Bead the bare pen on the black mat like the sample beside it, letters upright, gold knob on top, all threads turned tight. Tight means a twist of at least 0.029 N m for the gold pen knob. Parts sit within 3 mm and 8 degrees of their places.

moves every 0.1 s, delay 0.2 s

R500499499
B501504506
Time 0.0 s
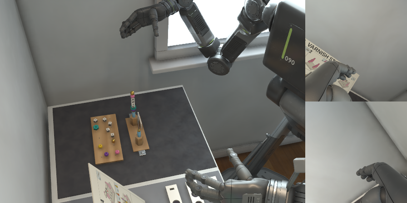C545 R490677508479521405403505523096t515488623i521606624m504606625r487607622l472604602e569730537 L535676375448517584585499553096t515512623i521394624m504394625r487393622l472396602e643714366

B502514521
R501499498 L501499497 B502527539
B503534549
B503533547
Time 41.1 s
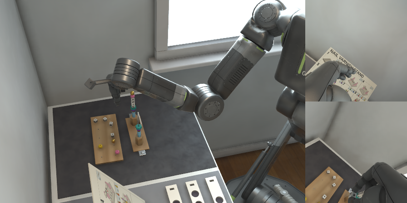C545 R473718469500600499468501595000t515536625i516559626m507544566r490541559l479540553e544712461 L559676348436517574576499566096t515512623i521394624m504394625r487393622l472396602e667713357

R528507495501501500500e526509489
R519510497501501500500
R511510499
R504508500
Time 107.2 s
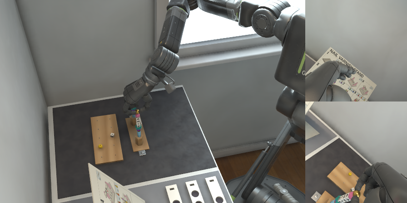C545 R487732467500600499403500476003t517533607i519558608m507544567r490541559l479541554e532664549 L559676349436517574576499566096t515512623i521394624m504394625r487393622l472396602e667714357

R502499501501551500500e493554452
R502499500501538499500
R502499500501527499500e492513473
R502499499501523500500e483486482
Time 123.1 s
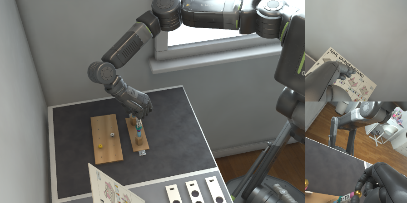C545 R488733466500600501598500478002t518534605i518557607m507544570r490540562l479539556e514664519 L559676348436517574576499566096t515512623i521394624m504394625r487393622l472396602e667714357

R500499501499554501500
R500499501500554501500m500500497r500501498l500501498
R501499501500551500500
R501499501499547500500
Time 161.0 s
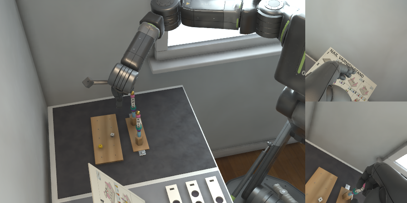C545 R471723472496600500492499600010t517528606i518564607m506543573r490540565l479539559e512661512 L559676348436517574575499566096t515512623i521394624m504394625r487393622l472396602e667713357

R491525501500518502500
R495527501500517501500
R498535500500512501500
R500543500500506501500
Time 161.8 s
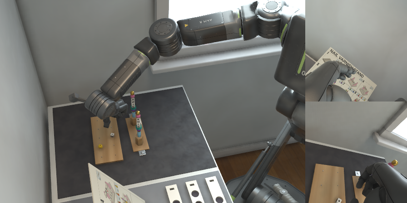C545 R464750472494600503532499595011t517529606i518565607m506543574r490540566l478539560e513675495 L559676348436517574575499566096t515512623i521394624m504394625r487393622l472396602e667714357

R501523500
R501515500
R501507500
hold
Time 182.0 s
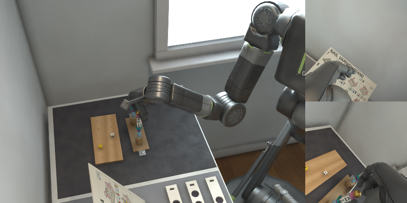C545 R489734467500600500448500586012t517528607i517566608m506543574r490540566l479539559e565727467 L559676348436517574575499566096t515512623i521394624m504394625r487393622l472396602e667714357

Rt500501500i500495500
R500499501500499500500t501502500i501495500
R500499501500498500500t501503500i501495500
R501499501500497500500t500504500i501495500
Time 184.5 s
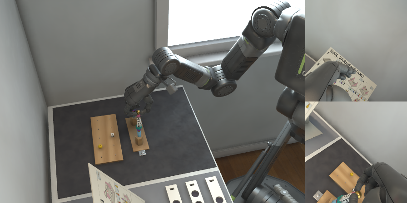C545 R488734467500600500406500465000t522535606i519558609m507544564r491541557l478540552e565731507 L559676348436517574575499566096t515512623i521394624m504394625r487393622l472396602e667714357

R499499503499511500500t496491499i498511498m500500506r500500503l501498502
R500500501500521499500t495489501i498510499m500500506r500499503l501499505
R501499499500533499500t497495500i499505500m500500506
R502499499500542500500t499500500i500500501m500500504r500500502
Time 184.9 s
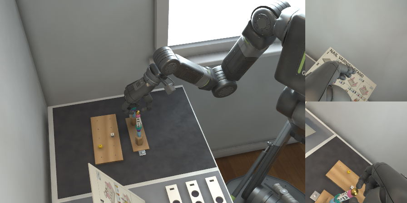C545 R488733468500600499403500476013t519527606i517567607m507543568r491541560l479539554e565731507 L559676349436517574576499566096t515512623i521394624m504394625r487393622l472396602e667714357

R502499500501546500500m500500503r500500502l500500502e499501464
R502499500501547500500t500501500i500499500
R501499500501547500500r499500502l500500502
R501499499500547500500m500500501r499500502
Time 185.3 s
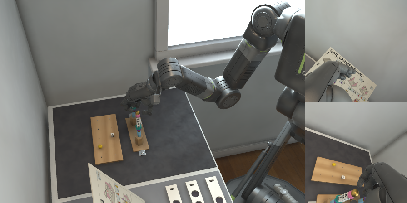C545 R488733468500600499406501534016t517525606i517569608m507543573r491540562l479539558e566732493 L559676348436517574575499566096t515512623i521394624m504394625r487393622l472396602e667714357

R501499500500547500500r500500502e492487449
R501499500501546500500r500500502e497482438
R502500499501540499500e499478441
R502500498501530499500e498479456
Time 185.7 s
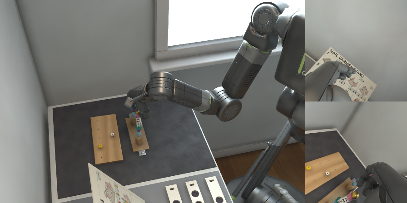C545 R488733468499600499448501585016t517525606i517569608m507543574r490540565l479539559e563729475 L559676348435517574575499566096t515512623i521394624m504394625r487393622l472396602e667714357

R501499500501517500500
R500499501500507500500
hold
hold
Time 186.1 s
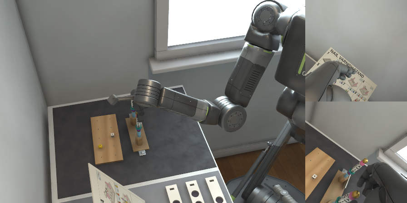C545 R489733467500600500482500598016t517525606i517569608m507543574r490540566l479539559e563721457 L559676348436517574575499566096t515512623i521394624m504394625r487393622l472396602e667714357

R501500500500499500500t500503500i500497500
Rt500505500i500495500
R501500499500498500500
R500500500i500495500
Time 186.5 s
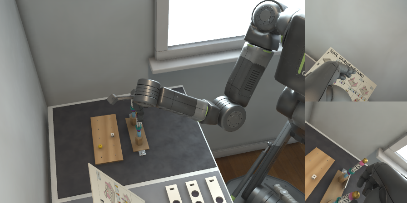C545 R489733467500600500482500598014t517527606i517567608m507543574r490540566l479539559e562721457 L559676348436517574575499566096t515512623i521394624m504394625r487393622l472396602e667714357

Ri500495500
R500499501500499500500t500501500i500495500
Rt500502500i500495500
R501499501500498500500t500503500i500495500
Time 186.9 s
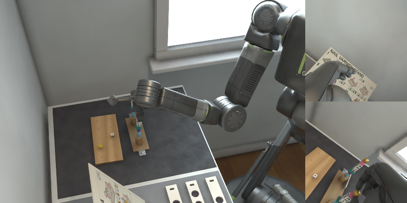C545 R489734467500600500480500598007t517531606i518561608m507543574r490540566l479539559e563721457 L559676348436517574575499566096t515512623i521394624m504394625r487393622l472396602e667714357

Ri500497500
R501499501500497500500t501506497i501494496m500500499r500500499l500500499e500503505
R500500501500491500500t502513493i503487491m500500497r500500497l501500497e501508514
R500500502500483500500t502519489i504482487e501513525
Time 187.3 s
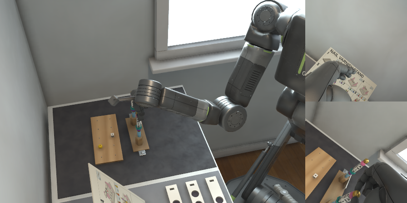C545 R489734467500600500478500598003t517532607i518558609m507543574r490540566l479539559e563722457 L559676348436517574576499566096t515512623i521394624m504394625r487393622l472396602e667714357

R500499502499471500500i504483489m500500497r500500497l501501497e506516533
R500498502499463500500t502519490i504482489m500500497r500500497
R499498502500464501500m500500497l500500498e509514533
R499499502500471501500m500500497r500500497l500500498
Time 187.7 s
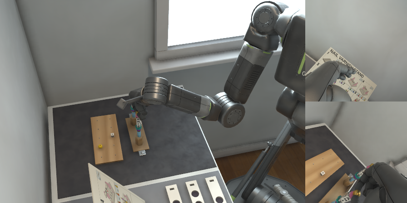C545 R489734467500600500449500586001t519534606i519556607m507543571r490540562l479540556e564726466 L559676348436517574576499566096t515512623i521394624m504394625r487393622l472396602e667714356

R500499501500483500500e502506519
R500499501499493500500t501519489m500500497r500501497l500501498
hold
Ri504482488m500500497l500501498
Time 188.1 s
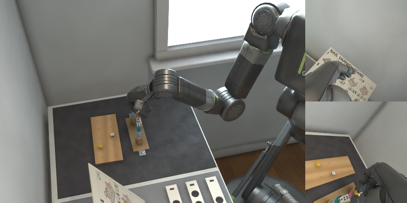C545 R489734467500600500423500564001t519534606i519556608m507543567r490540559l479540553e567731477 L559676348436517574576499566096t515512623i521394624m504394625r487393622l472396602e667714356

R501499501500499500500t500517490i504483489m500501498r500501499
R500499501500493500500t500515492i503485491m500501498l500501499
R500499501500484500500t500513493i503487492r500501499
R500499502500476500500t499512494i502488493m500501499r499501499
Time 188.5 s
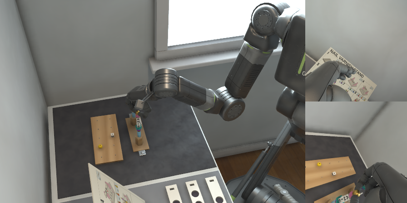C545 R489734467500600500422500562001t519534606i519556608m507544564r490541557l478541551e567731478 L559676348436517574575499566096t515512623i521394624m504394625r487393622l472396602e667714356

R499499501499471500500t499511494i502489493r499501499e502504527
R499499501499472500500i501489494r500501499e497502536
R500499501500478500500t501510495i496491494e495500534
R500499501500488500500t503509496r500501500
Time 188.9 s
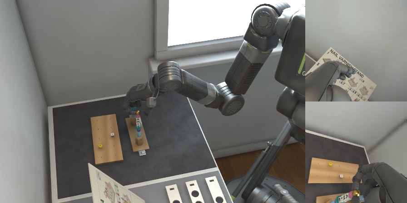C545 R488734467500600500405500532001t516534606i526555608m507545563r490542556l478542551e568733485 L559676348436517574576499566096t515512623i521394624m504394625r487393622l472396602e667714356

hold
Ri501490495
R501499500500500500500
hold
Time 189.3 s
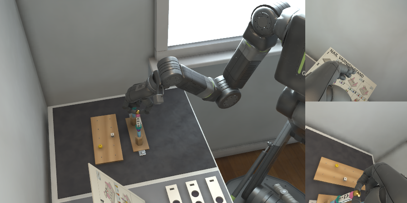C545 R488734468500600500401500517002t516534606i519557608m507545563r490543556l478542551e567733494 L559676348436517574575499566096t515512623i521394624m504394625r487393622l472396602e667714356

Rt503507496i501493496
Rt501502499i500497499
Rt500499500i499500500
Ri500501500
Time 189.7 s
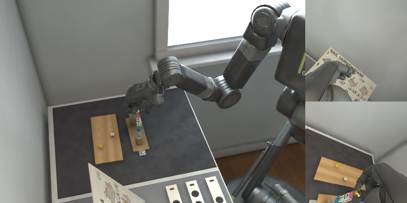C545 R488734468500600500401500517002t516534606i519557608m507545563r490543556l478542551e567733494 L559676348436517574575499566096t515512623i521394624m504394625r487393622l472396602e667714356

Rt500498500i500502500
Rt500497500i500502499
Rt500494500i499507499m500499502r500499501l500499501
Rt500492500i499509499m500499505r500500503l500500503
Rt501496500i499507500m500500506r500499504l501498505
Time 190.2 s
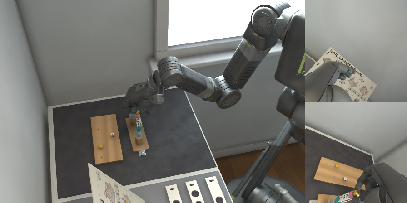C545 R488734468500600500401500517006t516531607i519560608m507545563r490543556l478542551e567733494 L559676348436517574576499566096t515512623i521394624m504394625r487393622l472396602e667714356

Rm500500506r500497504l500499503
Rm499500506r500498505l501498504
Rm499499505r500500504
Rr500501503l501499503
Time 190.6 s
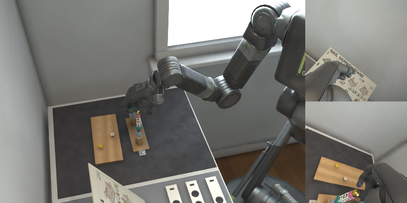C545 R488734468500600500401500517017t517525607i518568608m507544569r490541560l478540555e567733494 L559676348436517574576499566096t515512623i521394624m504394625r487393622l472396602e667714356

Rr500500502
R500499500500503500500l500500501e498499501
R500499500500518500500r500499501e492497498
R501500501500535500500r500500501
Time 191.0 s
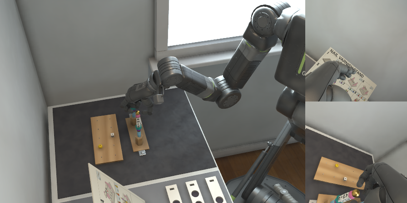C545 R488734468500600500401500517016t517525607i517568608m506543574r490541565l479539559e567733494 L559676348436517574575499566096t515512623i521394624m504394625r487393622l472396602e667714356

R501500500500544500500e490495468
R502499499500546500500
R501498499500540500500e495491455
R501499499500531501500e502491454
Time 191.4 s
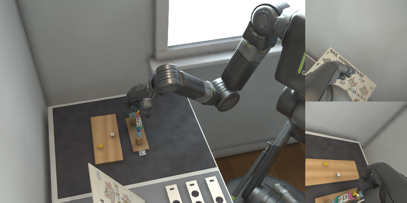C545 R488734468500600499416500555016t517525607i517568608m506543574r490540566l478539559e564731488 L559676349435517574575499566096t515512623i521394624m504394625r487393622l472396602e667714357

R502498500498520504500
R503497500497512509500
R502498501496509513500
R502501500496510515500e517506502
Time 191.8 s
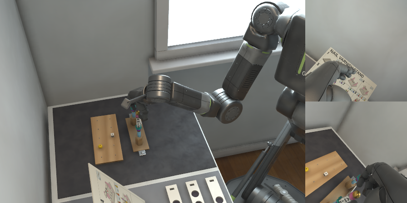C545 R488733467497600498450500586016t517525607i517569608m506543574r490540566l478539559e563728472 L559676348436517574575499566096t515512623i521394624m504394625r487393622l472396602e667714357

R502504500495510515500e516507508
R501505500495510516500e515508512
R500506501495510516500e512508518
R501506501495511516500e512507517
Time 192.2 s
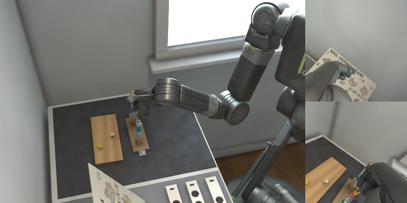C545 R488734467477597494463497593016t517525607i517568608m506543574r490540566l478539559e570731473 L559676348436517574576499566096t515512623i521394624m504394625r487393622l472396602e667714356

R501506501494511516500e515505510
R501507500494510516500e514505510
R501507499495509514500e510504513
R500508500496508512500e508503511
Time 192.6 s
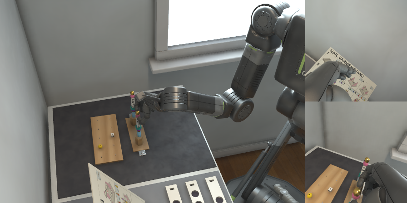C545 R488736467454589493478497598016t517525607i517569608m506543574r490540566l478539559e576734479 L559676348436517574576499566096t515512623i521394624m504394625r487393622l472396602e667714356

R500516501498505508500e510502507
R500524501499502503500e511502506
R501523501e508502505
R501516500
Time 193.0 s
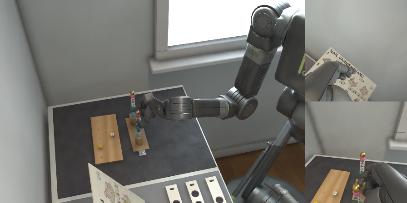C545 R487740467439579494489500599016t517525607i517568608m506543574r490540566l479539559e580735483 L559676348436517574576499566096t515512623i521394624m504394625r487393622l472396602e667714356

R501508500500500500500
R500502500
hold
hold
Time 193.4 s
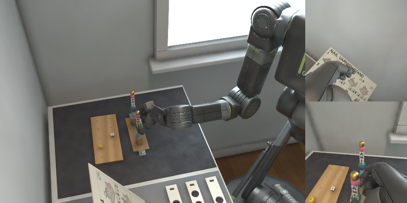C545 R487748466439579494490500599016t517525607i517569608m506543574r490540566l479539559e582736484 L559676348436517574575499566096t515512623i521394624m504394625r487393622l472396602e667714356

Rt500503500i500497500
R500499501t500505500i500495500
Ri500495500
Ri501495500
Ri501495500
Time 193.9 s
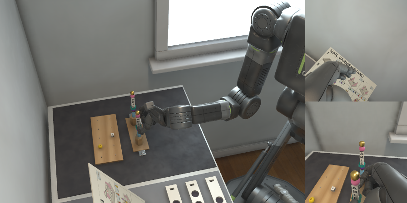C545 R487748466439579494490500599012t517528607i517566608m506543574r490540566l479539559e582736484 L559676348436517574576499566096t515512623i521394624m504394625r487393622l472396602e667714356

Rt501502500i501495500
Rt500503500i500495500
Rt500503500i500495500
Rt500504500i500495500
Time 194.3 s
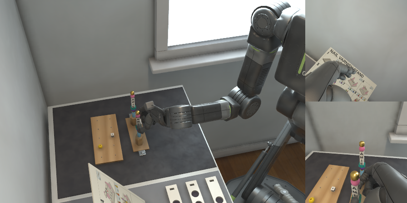C545 R487748467439579494490500599006t517531607i519560608m506543574r490540566l479539559e582736484 L559676348436517574575499566096t515512623i521394624m504394625r487393622l472396602e667714356

Rt500500499i500498499
Rt501502498i501497497m500500499r500500499l500501499
Rt501504497i501496496m500500497r500500497l501500497
Rl501501497
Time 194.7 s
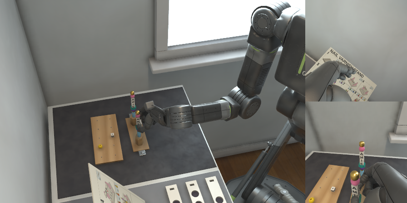C545 R487748467439579494490500599002t517533607i518557609m506543574r490540566l479539559e582736484 L559676348436517574575499566096t515512623i521394624m504394625r487393622l472396602e667714356

R499498501500497500500t500504498i501495498m500500497r500500497e498500508
R498498501500494500500m500500497r500500497l501501498e496501516
R499498502500492500500m500500497r500500497l500500498
R499499502500491500500m500500497r500500497l500500498e498501521
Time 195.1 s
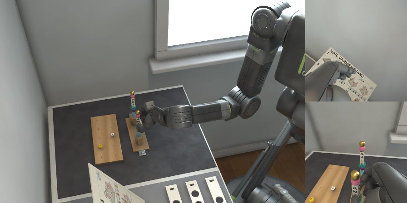C545 R487748466439579493488500599002t518534606i519557608m506543571r490540563l479540556e582736485 L559676348436517574575499566096t515512623i521394624m504394625r487393622l472396602e667714356

R499499502500491500500e496500523
R499499501500491500500m500500497r500501497l500501498e496499523
hold
Rm500500497l500501498
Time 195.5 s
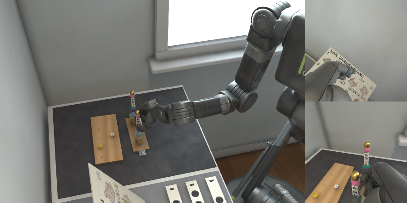C545 R487747466440579486477500597002t518533607i519557608m506543567r490540559l479540554e581736494 L559676348436517574575499566096t515512623i521394624m504394625r487393622l472396602e667714356

Rm500501498r499501499
hold
Rt500506497i501494497r500502499
R500499501499498499500t500511494i502489494m500500501r500501500l500500501e497500507
R500499501499497499500t501515491i503485491e495499512
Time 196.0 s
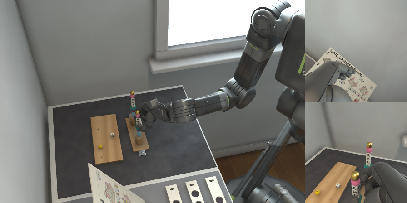C545 R487747466441579483472500596002t518533607i519557608m506544563r490542557l478541551e581736497 L559676348436517574575499566096t515512623i521394624m504394625r487393622l472396602e667714357

R499499501500497500500m500501500l500501500e494498513
R499499501500497500500r500500499l500500499e494498512
R500499501500497500500e497499510
R500499501500497500500
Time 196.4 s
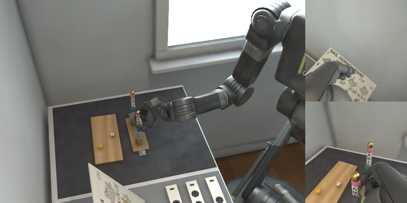C545 R487747466442579481469500595002t518533607i519556608m506545564r490543557l478542552e579735500 L559676348436517574576499566096t515512623i521394624m504394625r487393622l472396602e667714356

R500499501500497500500
R499499501500497500500
hold
hold
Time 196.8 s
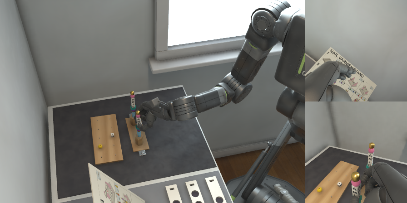C545 R487747466442579479465500594002t518533607i519556608m506545563r490543556l478541551e578735504 L559676348436517574575499566096t515512623i521394624m504394625r487393622l472396602e667714356

Rt500512493i502489494
Rt500504498i501496498
Rt500499500i500501500
Rt500498500
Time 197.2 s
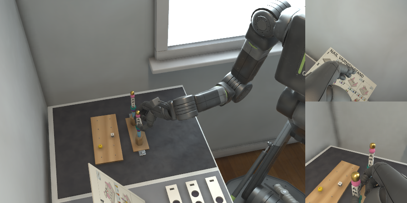C545 R487747466443579478464500593002t518533607i519556608m506545563r490543556l478541551e578735504 L559676348436517574575499566096t515512623i521394624m504394625r487393622l472396602e667714356

Ri500502500
Rt500498500i500502500
Rt500495501i499507500m500499502r500499501l500499501
Rt499490499i499511500m500499505r500497503
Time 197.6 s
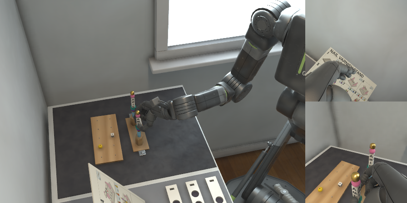C545 R487747466443579478464500593006t518531607i518558608m506545563r490543556l478541551e578735504 L559676348436517574575499566096t515512623i521394624m504394625r487393622l472396602e667714356

Rt499494499i499508500m500498507r500498506l501498505
Rt499499499m500499507l501499504
Rm500500505r500500503
Rt500502500m500500503r500500502l501499503
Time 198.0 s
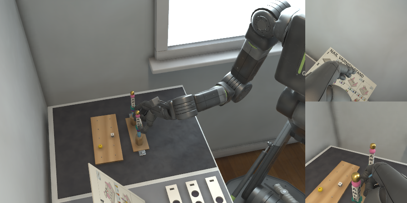C545 R487747466443579478464500593018t517523607i517568608m506543569r490540561l478539554e578735504 L559676348436517574576499566096t515512623i521394624m504394625r487393622l472396602e667714356

Rm500500502r500500502
Rr500500502
R501498500r500500502l500500501
R501491500r500500502l500500501
R500483500
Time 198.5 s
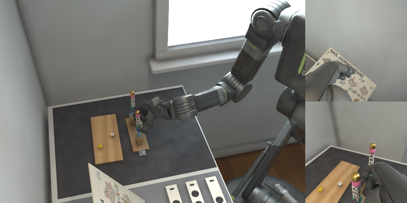C545 R487747466443579478464500593016t517525607i517568608m506543574r490540564l479538558e578735504 L559676348436517574575499566096t515512623i521394624m504394625r487393622l472396602e667714356

R499475500l500501501
R500472500500500499500
R500478500500503495500e484497489
R500488500500507491500e481497483
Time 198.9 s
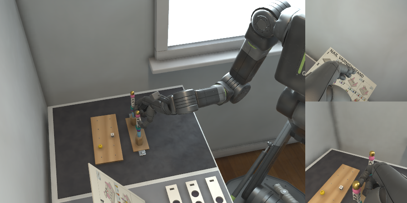C545 R487740466443579478464500593016t517525607i517568608m506543574r490540566l479539559e577735503 L559676348436517574575499566096t515512623i521394624m504394625r487393622l472396602e667714356

R499494500501510488500
R500497500502511487500
R499495500502511486500e487494460
R500495500501511486500e498493442
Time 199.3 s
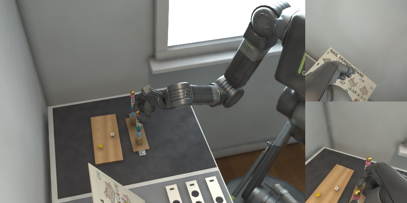C545 R487735466452586484474504596016t517525607i517568608m506543574r490540566l478539559e569733496 L559676348435517574575499566096t515512623i521394624m504394625r487393622l472396602e667714357

R501496499501511486500e503489433
R501497499501511486500e500483436
R500496500502511486500e495478444
R500496501502512485500e491474450
